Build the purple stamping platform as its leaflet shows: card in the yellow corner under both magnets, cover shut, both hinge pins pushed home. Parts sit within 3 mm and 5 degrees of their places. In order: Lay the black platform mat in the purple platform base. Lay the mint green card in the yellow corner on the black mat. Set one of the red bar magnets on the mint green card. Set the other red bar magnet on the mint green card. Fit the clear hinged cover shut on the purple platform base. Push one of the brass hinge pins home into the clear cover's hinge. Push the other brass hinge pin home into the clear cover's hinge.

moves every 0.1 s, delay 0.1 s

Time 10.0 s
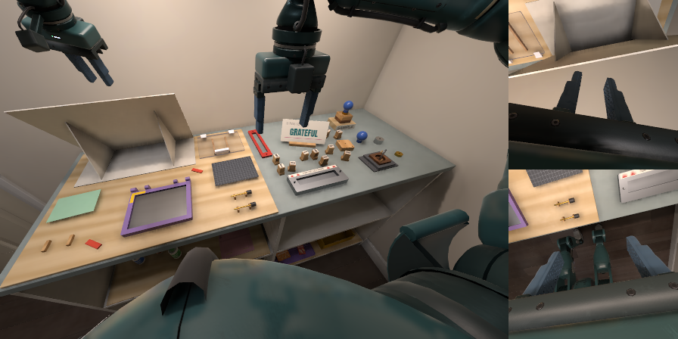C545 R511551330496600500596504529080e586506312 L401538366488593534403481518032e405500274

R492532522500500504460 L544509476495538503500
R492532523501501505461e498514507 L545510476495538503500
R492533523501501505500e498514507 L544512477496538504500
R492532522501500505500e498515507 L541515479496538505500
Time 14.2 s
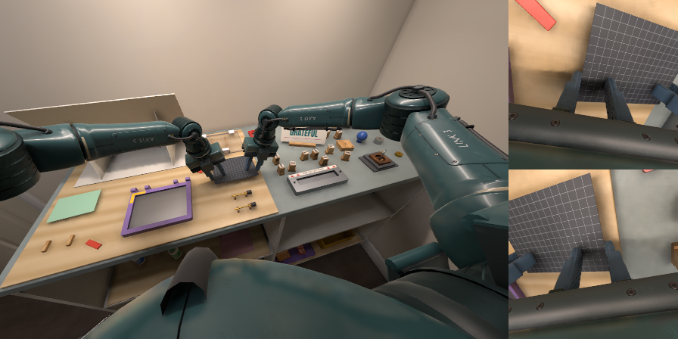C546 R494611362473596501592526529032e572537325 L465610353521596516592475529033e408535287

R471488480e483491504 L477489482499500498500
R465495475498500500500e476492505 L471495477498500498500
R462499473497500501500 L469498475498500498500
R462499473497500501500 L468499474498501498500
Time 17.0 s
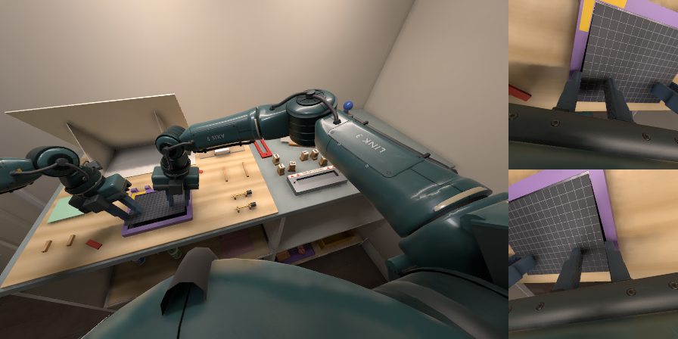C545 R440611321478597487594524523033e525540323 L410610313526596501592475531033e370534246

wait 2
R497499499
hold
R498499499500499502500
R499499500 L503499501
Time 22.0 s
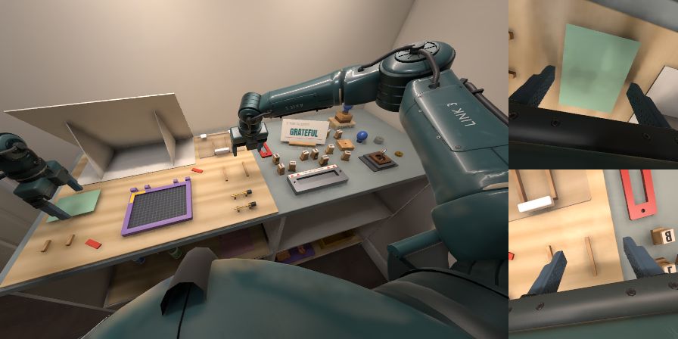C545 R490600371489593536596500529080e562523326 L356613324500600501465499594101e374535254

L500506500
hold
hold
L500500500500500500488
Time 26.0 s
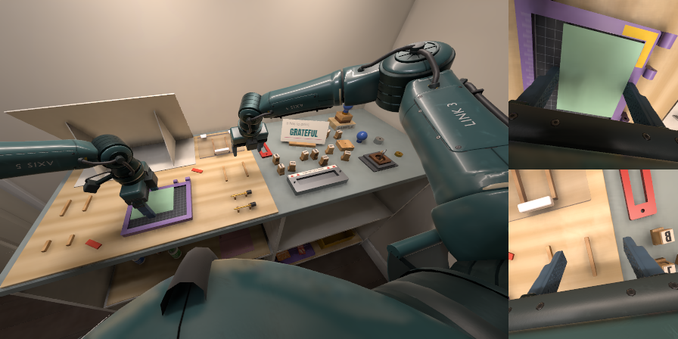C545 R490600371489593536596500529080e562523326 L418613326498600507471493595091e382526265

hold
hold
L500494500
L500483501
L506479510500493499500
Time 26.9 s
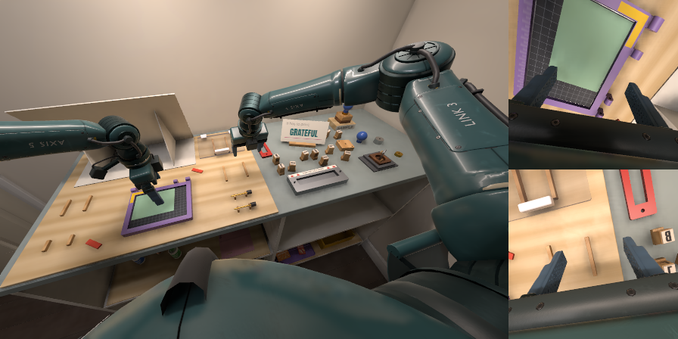C546 R490600371489593536596500529080e562523326 L425606337498600504446496584096e393525276

L529502544499468499500
L529502543499469499500
L528503542499470499500
L523504535500475499500
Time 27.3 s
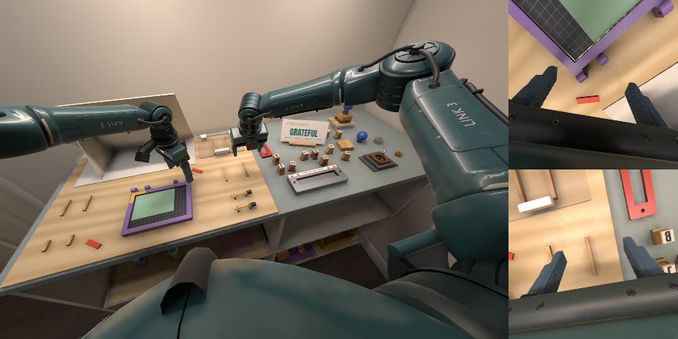C546 R490600371489593536596500529080e562523326 L437606355499600500414499551096e413532289

L516505524500483500500
L508505514501490500500
hold
hold
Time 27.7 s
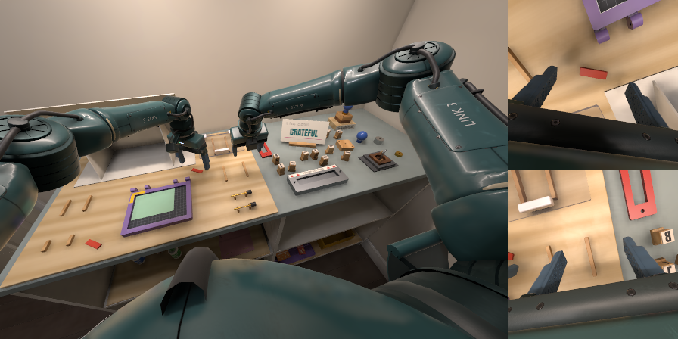C545 R490600371489593536596500529080e562523326 L443608363500600500405500530096e424537293

hold
hold
hold
L500509500500500500462
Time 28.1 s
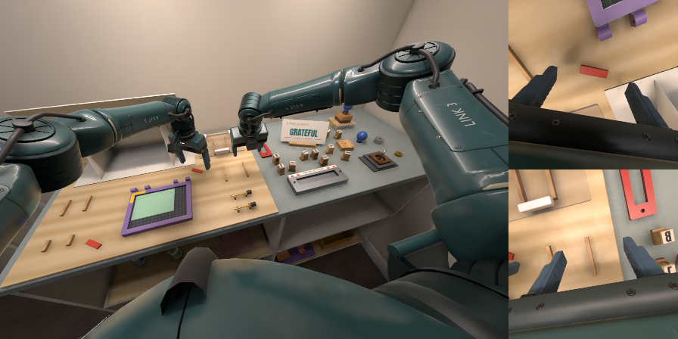C545 R490600371489593536596500529080e562523326 L443608364500600500405500530096e423537293

L500517500500499500500
L500520499
L500515500
L500509500
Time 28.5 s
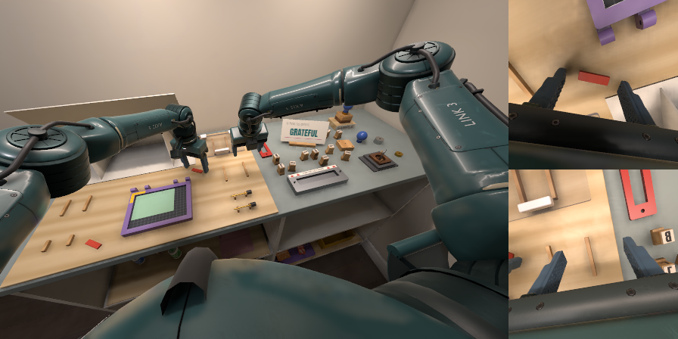C546 R490600371489593536596500529080e562523326 L443615363500600500404500529064e425541293

hold
L500500500
hold
L500500500500500500480
hold
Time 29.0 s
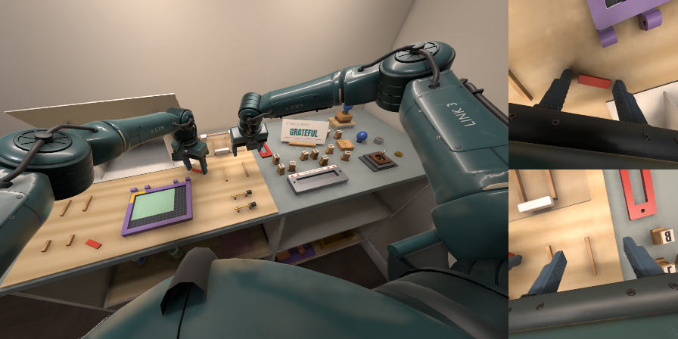C545 R490600371489593536596500529080e562523326 L443616363500600500404500529056e425542293

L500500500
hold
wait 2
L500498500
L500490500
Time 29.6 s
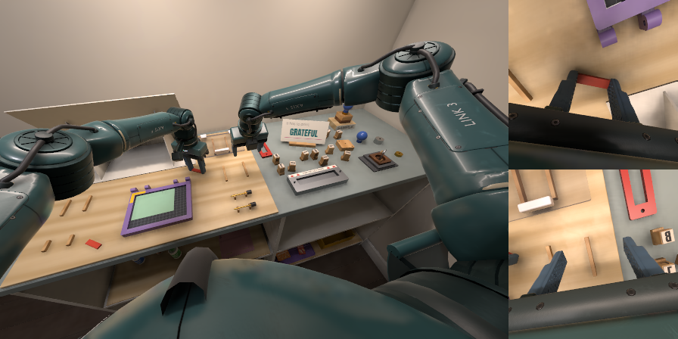C545 R490600371489593536596500529080e562523326 L443616363500600500404500529043e425542293

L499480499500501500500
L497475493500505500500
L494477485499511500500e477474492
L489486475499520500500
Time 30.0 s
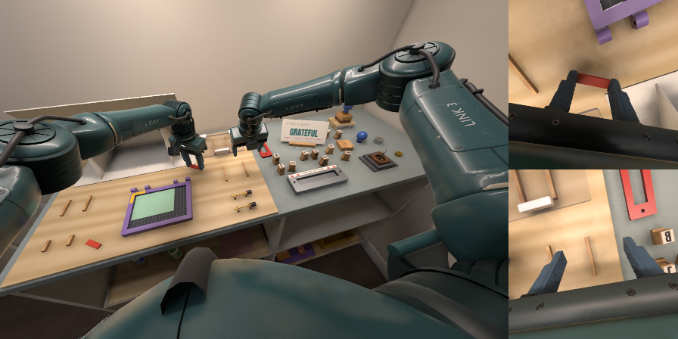C546 R490600371489593536596500529080e562523326 L442608362500600500406500534044e419534291

L485495466499528499500
L483501461499531499500
L483501461499531499500
L483501461500531500500
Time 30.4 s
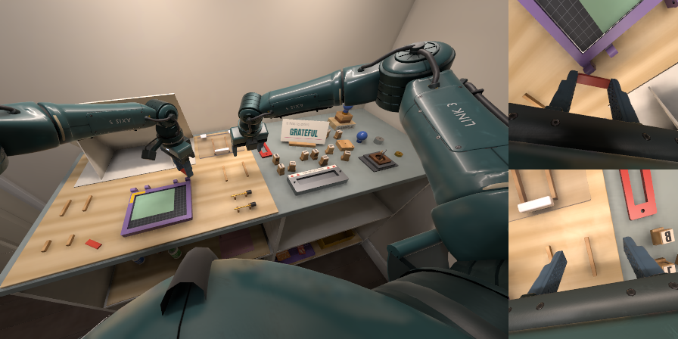C545 R490600371489593536596500529080e562523326 L436606348500600500426500568043e402527283

L483502462500531500500
L485503464499529500500
L487506469499525500500
L492510480499516500500
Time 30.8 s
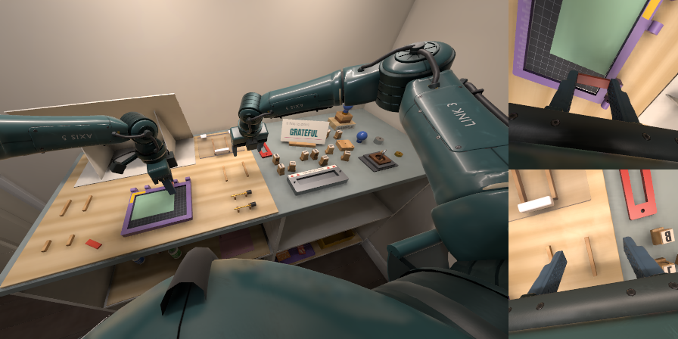C545 R490600371489593536596500529080e562523326 L430607332500600501462499592043e390525273

L496514491
L499510498499501500500
hold
hold
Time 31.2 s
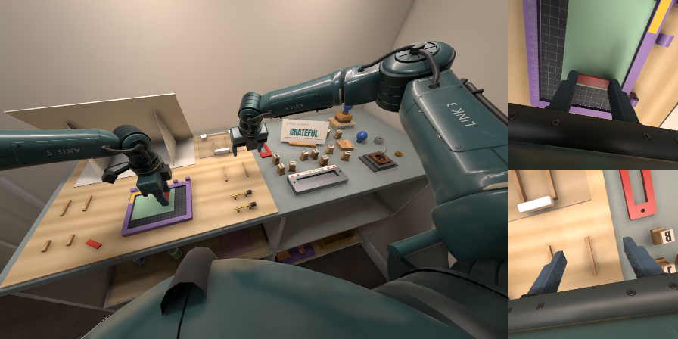C546 R490600371489593536596500529080e562523326 L428611329500600500471500596043e388527272

hold
L500503500
L500506500500499500500
L500506500
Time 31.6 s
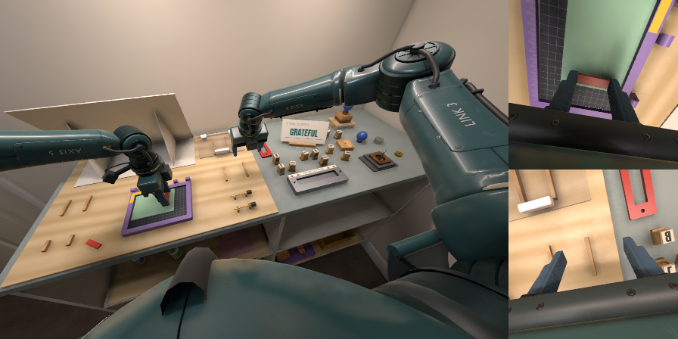C545 R490600371489593536596500529080e562523326 L428612329500600500470500596043e388528272

L500504500
L500502500
L500501500
hold
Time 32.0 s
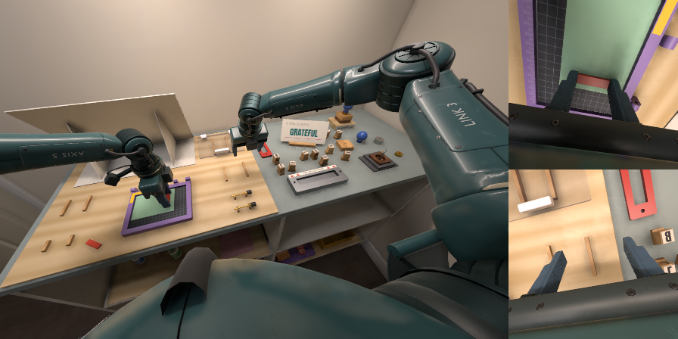C545 R490600371489593536596500529080e562523326 L428613329500600500470500595043e389528272

hold
L500500500500500500514
hold
hold
hold
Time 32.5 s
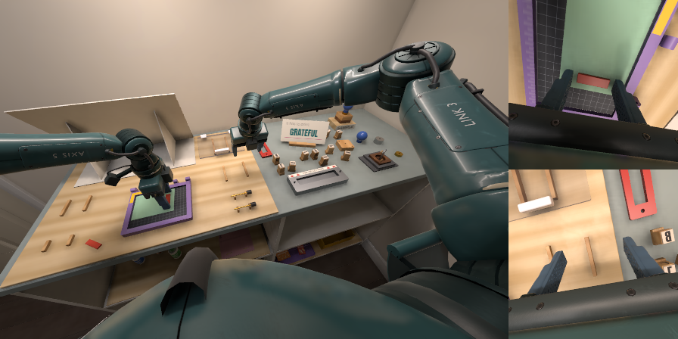C545 R490600371489593536596500529080e562523326 L428613329500600500470500595057e389528272

R495501503 L500494500
R485502509 L500484500
R473504516 L493479495501495500500e493486490
R463505523 L482482485500487500500e485484480
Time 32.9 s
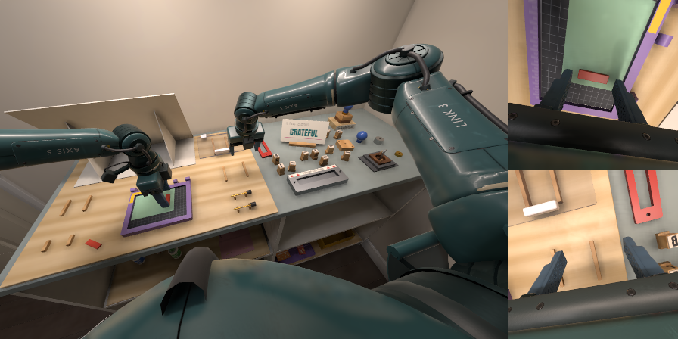C546 R484601375489593536596500529080e555525327 L427608328500600500468500595057e387525271

R458506525 L472490475500480500500
R457505525 L466497469500476500500
R464505522 L463501467500475500500
R473503517 L462502467499474500500e474507459
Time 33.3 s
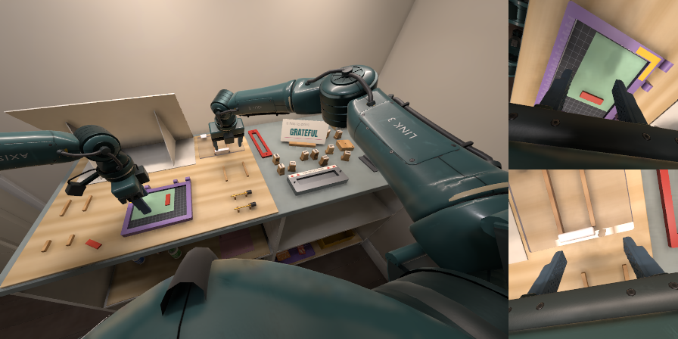C546 R467603385489593535596500529080e535533326 L414606316500600501439499580057e377522256

R484502510 L463502467499474500500e476511457
R493501505 L463502466499474500500e478511453
L464502467500474500500e482516454
L466502470500476500500e486517456
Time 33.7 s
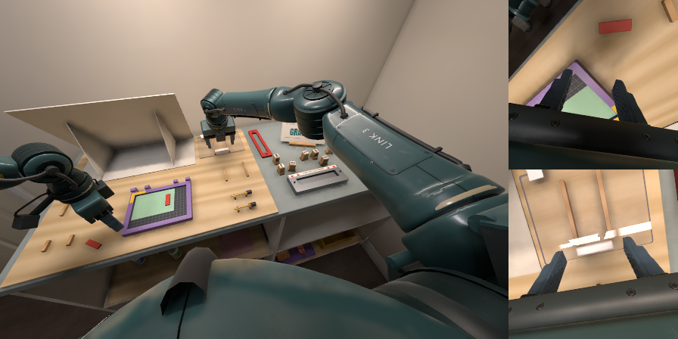C545 R463604387489593535596500529080e528536324 L398607302500600501414500551057e368528237

L472503475499480501500e491512465
L481505483499487501500e496506479
L490505491500493500500
L496503497
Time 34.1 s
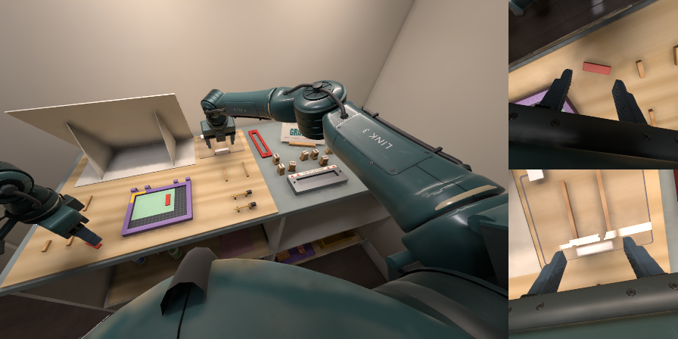C545 R463604387489593536596500529080e528536324 L390608294500600500405500532057e366531226

hold
hold
L499509500499499500500
L499517499
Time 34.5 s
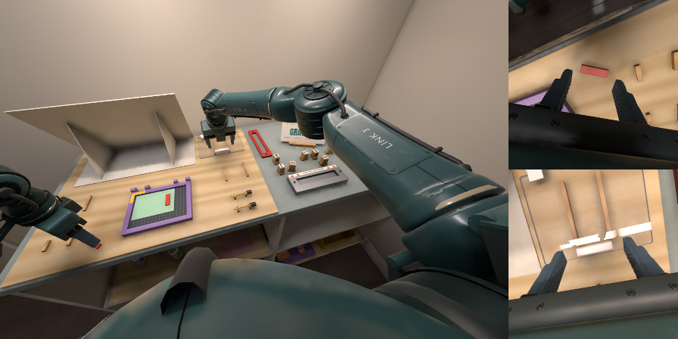C545 R463604387489593536596500529080e528536324 L389610294500600500405500531057e366532226

L499519499500499500500
L500515500
L500509499
L500503500
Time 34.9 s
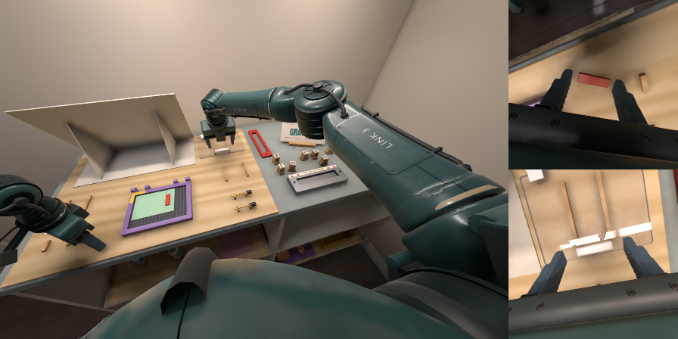C545 R463604387489593536596500529080e528536324 L389616294500600500405500530057e366534228

hold
hold
L500500500500500500481
hold
hold
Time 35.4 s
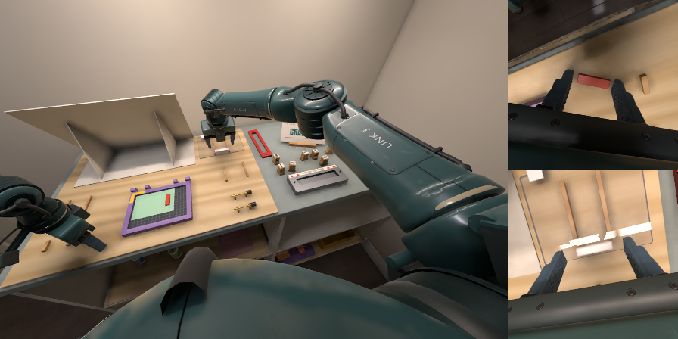C545 R463604387489593536596500529080e528536324 L389616294500600500405500530046e366534228

hold
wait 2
L500494500500500500495
L500484500
L504479507500506500500
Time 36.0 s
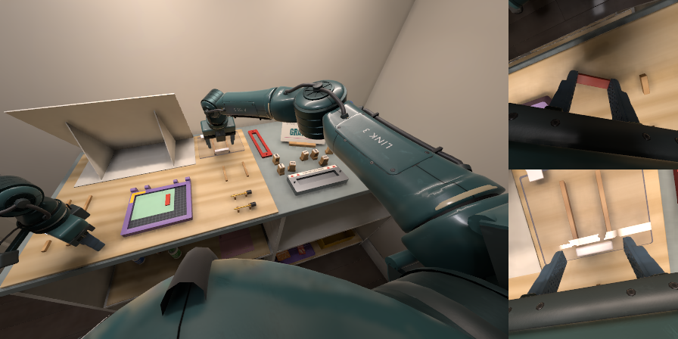C546 R463604387489593536596500529080e528536324 L389615294500600500405500530043e366533227

L511482517500516500500
L517490526500525500500e507489531
L521496531500530500500
L521500533500532500500
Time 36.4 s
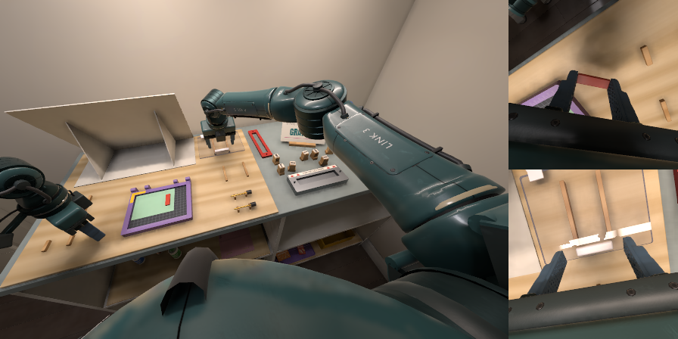C545 R463604387489593536596500529080e528536324 L394608301500600500416500554043e368529237

L522502533500532500500
L522501533501532500500
L522501532501532500500
L518503527500527500500
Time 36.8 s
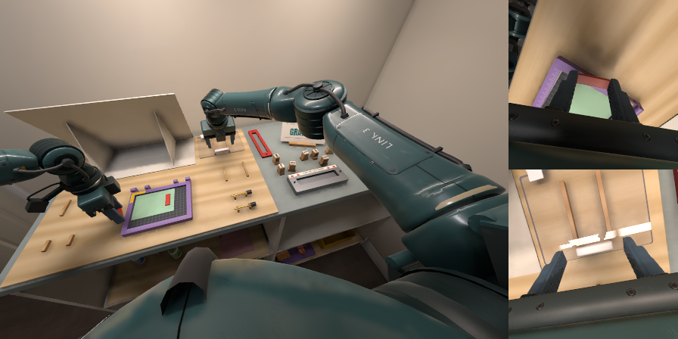C546 R463604387489593536596500529080e528536324 L403609315500600500449500586043e374529253

L512507519500518500500
L506508510500510499500
L502505504
hold
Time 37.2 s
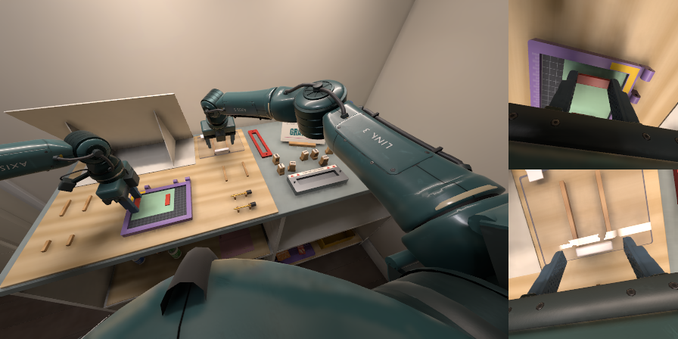C546 R463604387489593536596500529080e528536324 L408611322500600500471500596043e377531259

hold
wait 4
L499499499
hold
L500500500
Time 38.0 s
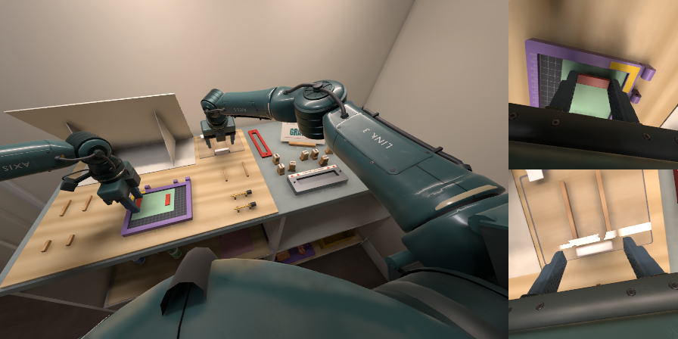C545 R463604387489593536596500529080e528536324 L408611322500600500471500596043e377531258

hold
R500501500
R499507501 L500502500
R498513501500499501500 L500505500
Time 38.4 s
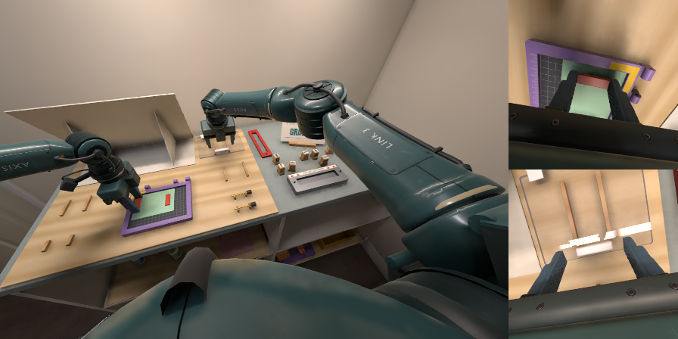C545 R463604387489593536596500529080e528537324 L408611322500600500471500596043e377531259

R498516501 L500506500
R500514501 L500504501501499500500
R500512500 L500502500
R500510500 L500501500500500500500
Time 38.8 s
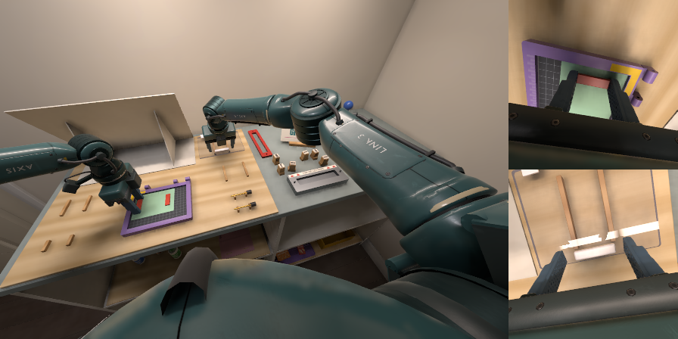C546 R463610388488593535595501530080e527541324 L408613323500600501470500595043e377532259

hold
R500502500 L500500500
hold
hold
R500500500500500500460 L500500500500500500514
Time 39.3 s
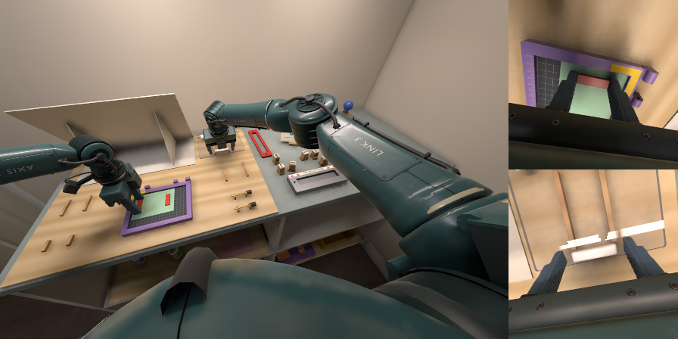C545 R462612388488593536595501530080e527542324 L408613322500600500470500595043e377532259

R500500500500500500460
R500500500500500500460
R500500500500500500460
R500500500500500500490
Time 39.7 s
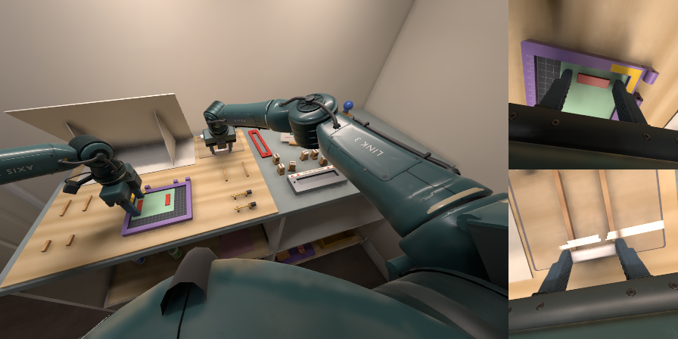C545 R462612388488593536595501530060e527542324 L408613322500600500470500595057e377532259

R500500500500500500490
R500498500500500500490 L500498500
R500487500 L499487500
R501477497 L496476498e497488493
R505476482 L483473490e491486482
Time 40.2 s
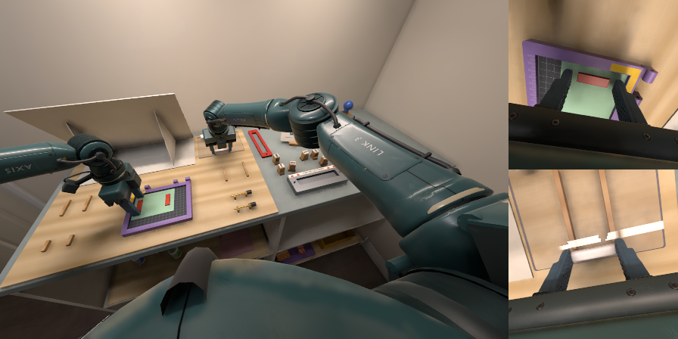C546 R463609387488593535595501530060e528539324 L408610322500600500470500595057e377530257

R511484464 L468478481
R515492452 L457484475
R515498447 L454487473
R515500445500501500500 L452487473
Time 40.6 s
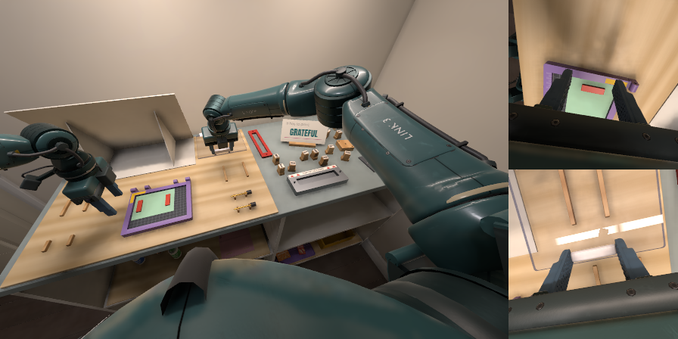C545 R467604372488593536595501530060e542528327 L394601314500600501470500595057e370528243

R516500446 L452487473
R514500445 L453488473
R509500445e506485497 L457489475499501501500
R496500447 L466491481e497500478
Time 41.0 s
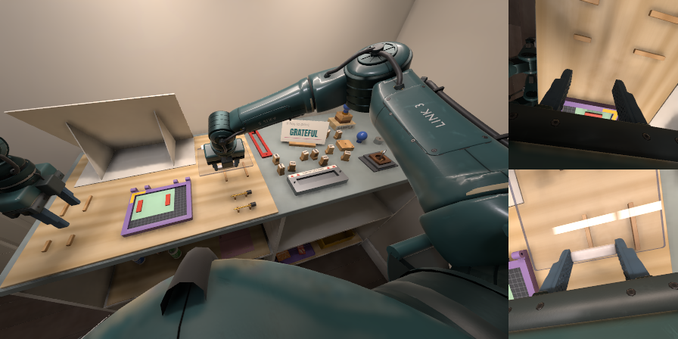C545 R473604349488593536596501529060e549521326 L374596303500600500470500596057e366530227

R482500451 L476494487
R467501457 L487498494
R457501464 L495500498
R452501470
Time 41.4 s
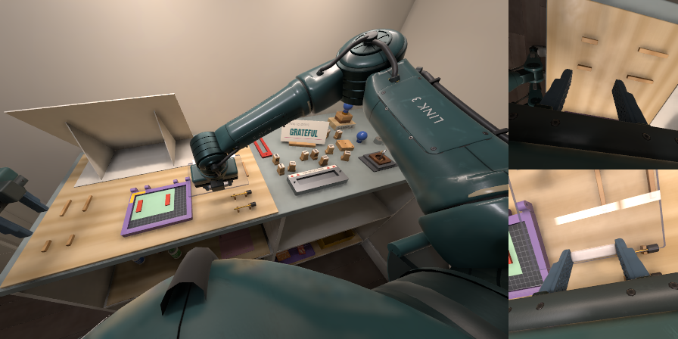C545 R465604330489593536596500529060e535521324 L365594298500600500471500596057e366530223

R451501472
R451500472
R451500472
R452500473
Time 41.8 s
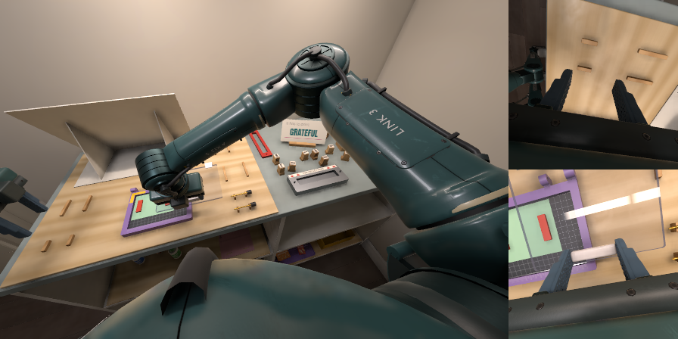C546 R444604318489593535596500529060e515525317 L365594298500600500471500596057e366530223

R456501476501500500500
R467504482
R480506489
R491505495
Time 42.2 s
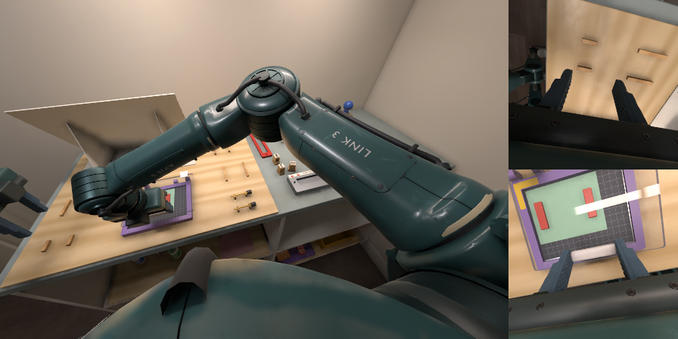C545 R429606308490593535596500529060e502529309 L366594298500600500471500596057e366530224

hold
hold
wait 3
R501499501
hold
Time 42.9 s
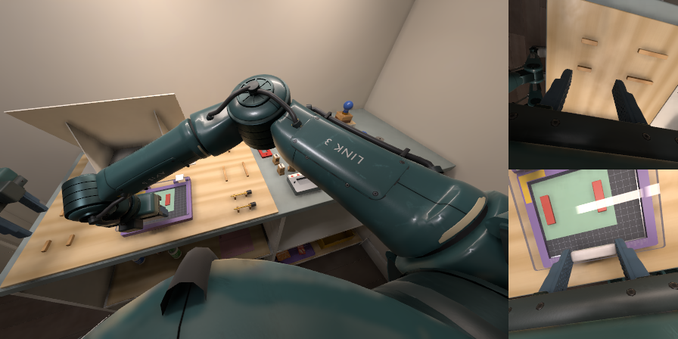C546 R427607308489593535596500529060e501530308 L366594298500600500471500596057e366530223

hold
hold
R500501500
R501503499500499501500
R501505499500498501500
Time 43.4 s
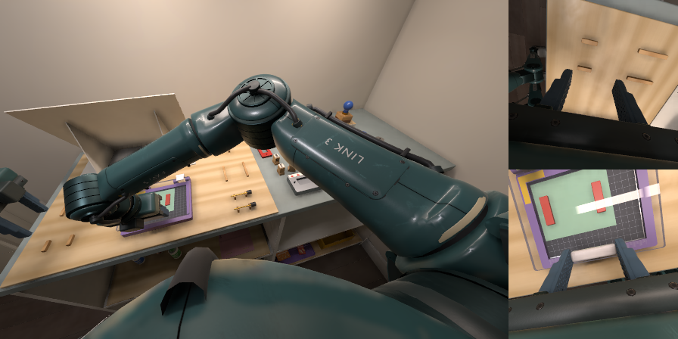C545 R427607308488593535596501530060e501530309 L366594298500600500471500596057e366530223

R500505500e501507502
R500506500e501510502
R500506500e502509502
R500506500e501507501
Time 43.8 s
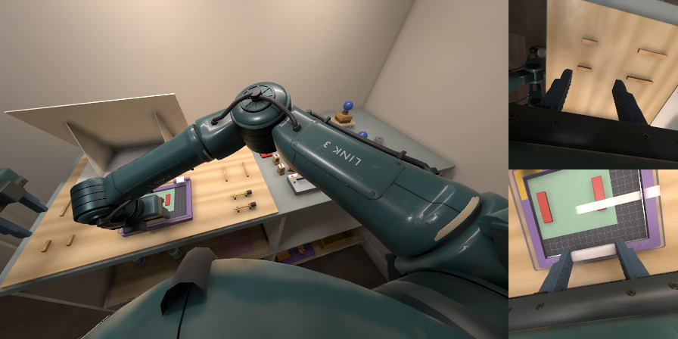C546 R427610308488593535595501531060e502533309 L366594298500600500471500596057e366530223

R500505500
hold
hold
hold
R500500500500500500513 L500500500500500500477
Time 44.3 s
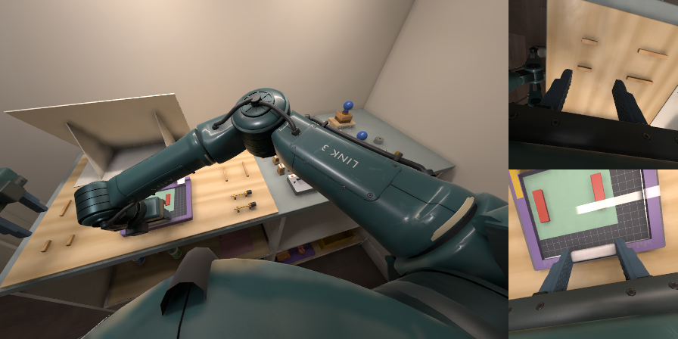C545 R427611308488593535595501531060e502535309 L365594298500600500471500596057e366530223

hold
hold
hold
hold
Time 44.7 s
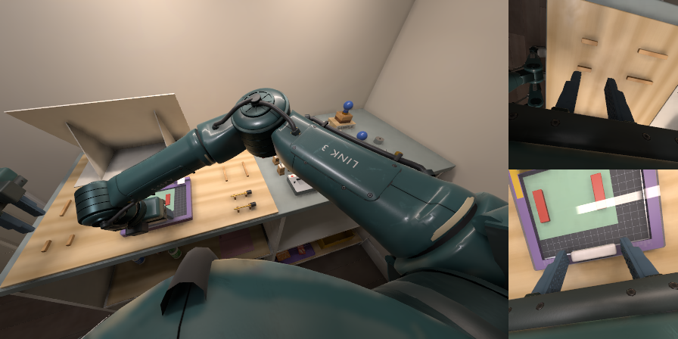C545 R427611308488593535595501531073e502535309 L365594298500600500471500596034e366530223

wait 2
Le501492500
Le502486502
Le503483503
Le503484503
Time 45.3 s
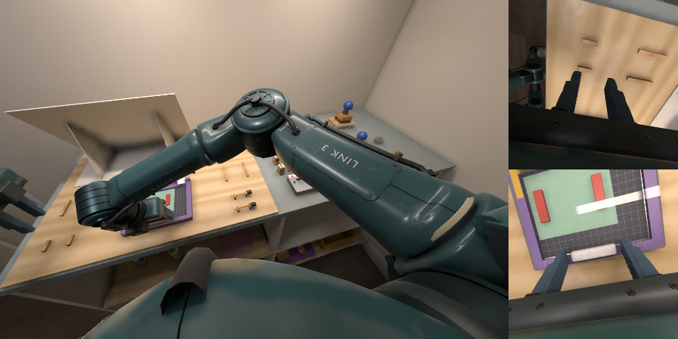C545 R427611308488593535595501531073e502535309 L366594298500600500471500596034e366525224

Le503485502
Le504483504
Le504485503
R500495500 L506499501
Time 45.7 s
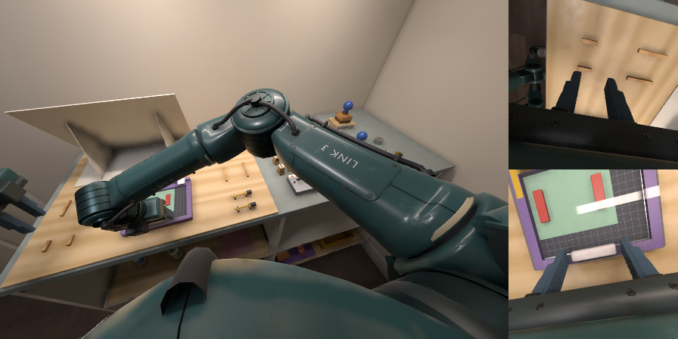C545 R427611308488593535595501531073e502535309 L366594298500600500471500596034e368519226

R500482500 L518500503
R501471501500501500500 L531501506500500502500
R504464501500502500500 L544502508499500503500
R515467503500509500500 L551502509499500503500e510485525
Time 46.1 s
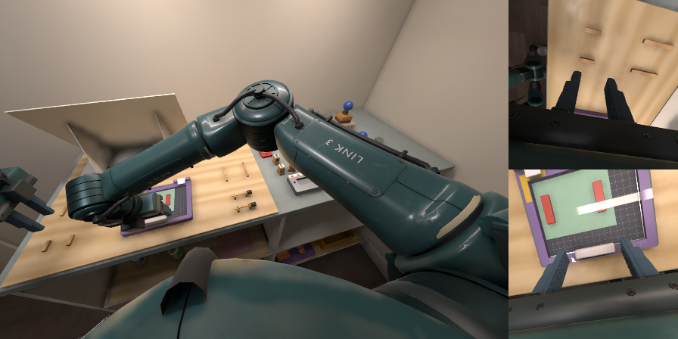C545 R428603308488593535595501530073e504529310 L375594300498600500471500596034e369516230

R535477508499521500500 L553502510499500502500
R551486511499531500500 L554501511499500502500
R558490512499535500500 L554501511499500503500
R559491511499536500500 L554502510500500503500e522485537
